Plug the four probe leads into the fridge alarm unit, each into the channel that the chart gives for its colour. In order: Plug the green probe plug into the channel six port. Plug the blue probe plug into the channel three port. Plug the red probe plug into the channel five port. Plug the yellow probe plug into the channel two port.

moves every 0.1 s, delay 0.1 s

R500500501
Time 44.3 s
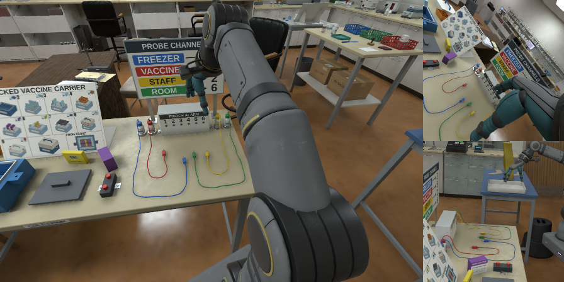C541 R491564363500600500453500588081t513490603i518589604m503590605e522548271

B503500495
B512501482
B524501464
B534501448
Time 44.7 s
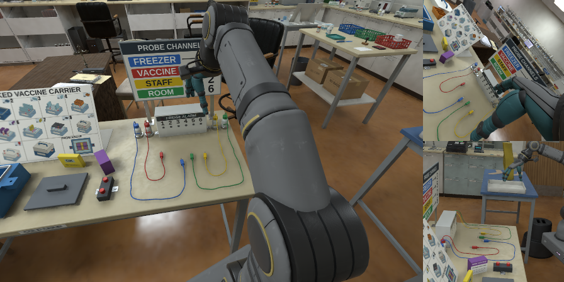C541 R490564363500600500453500588081t513490603i518589604m503590605e522548272

B541500437
B544500432
B543500433
B538501440
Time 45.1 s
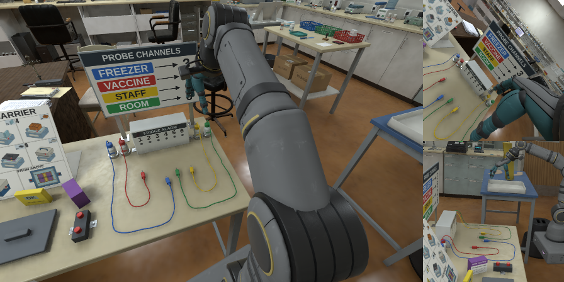C541 R491564363500600500453500588081t513490603i518589604m503590605e522548271

B530501453
B520501470
hold
hold
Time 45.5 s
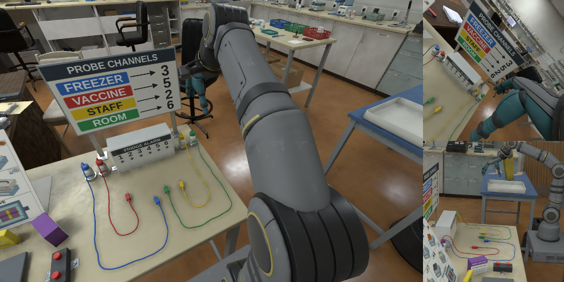C541 R491564363500600500453500588081t513490603i518589604m503590605e523548270

hold
hold
hold
hold
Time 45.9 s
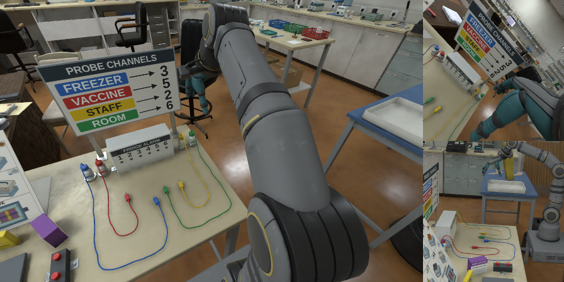C541 R491564363500600500453500588081t513490603i518589604m503590605e522548271

hold
Ri501500500m501500500
Ri502500500
Rm502500500
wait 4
R496507500501493500500t500503501i500494501m500496500
R492515498503485499500t500509501i500488501m500491500
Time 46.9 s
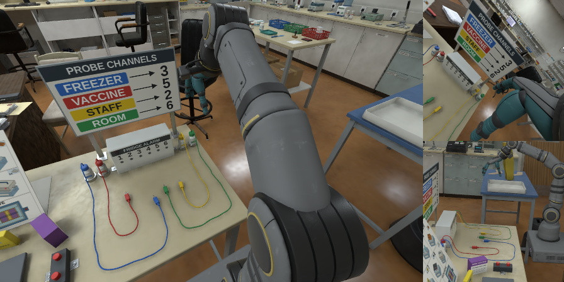C541 R490564363500600500451500587081t513490603i520587605m506589605e522548271

R488525496504480499500t500511501i500486501m500488500
R485530495504479499500t500512500i500489500m500488500
R483534495504479499500t500511500i500489500m500488500
R482535495504479499500t500511500i500490500m500488500
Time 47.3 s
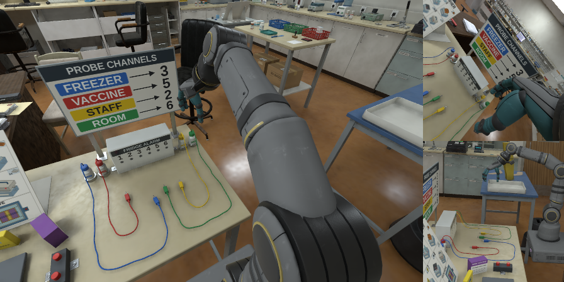C541 R485574361501600506431497572056t513504605i520571606m505574605e524548268

R482535494504479499500t500513500i500489500m500488500
R482534494504479499500t500511500i500488500m500488500
R482535494503479499500t500510500i500494500m500490500
R482535493503479500500t500505500i500495500m500495500
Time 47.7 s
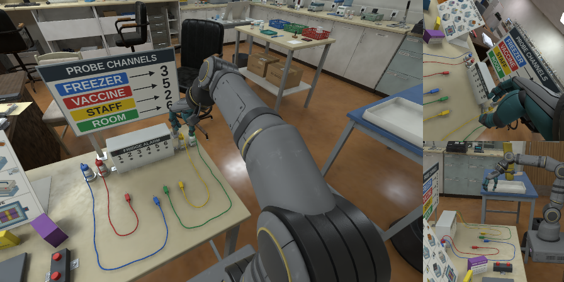C541 R480585359500599510416495554032t513516605i520559606m505561605e524548268

R483535493503479500500t500504500m500497500
R483534493504479500500t500501499i500497499
R483535493504479499500t501508498i500495499m500495499
R482535493504479499500t500502500i500499500m500499500
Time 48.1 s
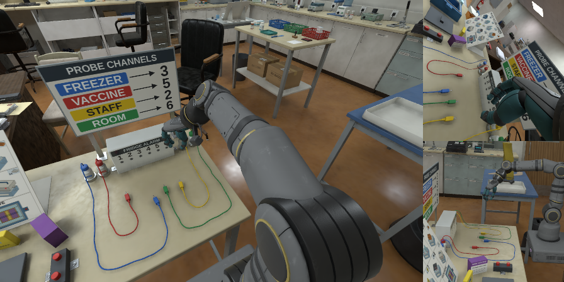C541 R473598357498599514405493530023t513521604i520555605m505557605e524548270

R483535493504479499500t500506499i500498500m500497499
R483535494504479499500t499498501i500503500m500502500
R483535494504479499500
R484535495504479499500
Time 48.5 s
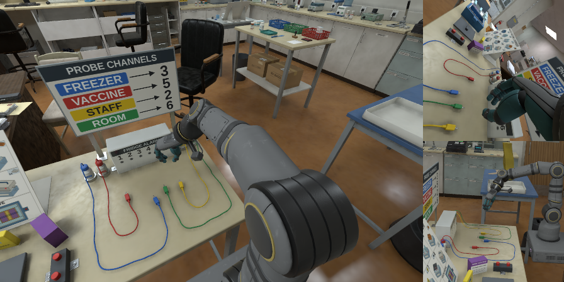C541 R466612354494598519400494501019t513524604i520555605m505556605e521548277

R485536495504479499500t500499500
R487537497504479500500
R489538499504479500500
R491538501504479499500
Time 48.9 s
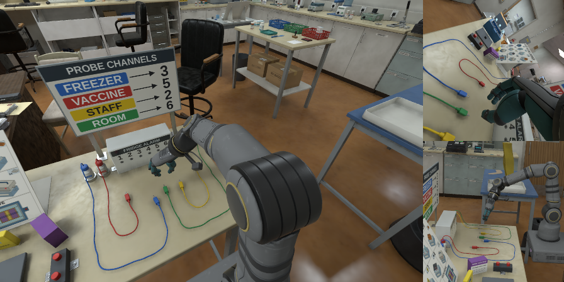C541 R461625352490597522403495474021t512523604i520556605m505556605e516549285

R494535502504479499500
R496532503504479499500
R498526504504479499500
R500519503504480499500
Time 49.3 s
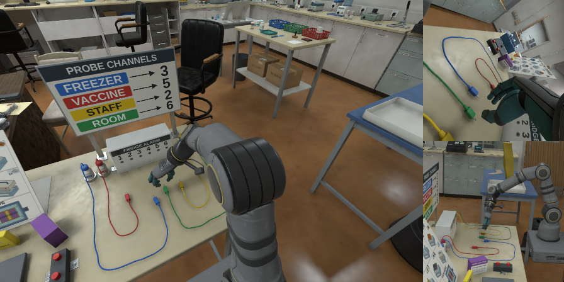C541 R459637353485596523413499450021t512523604i520556605m505556605e510552295

R500510502502486500500
R501504501
hold
hold
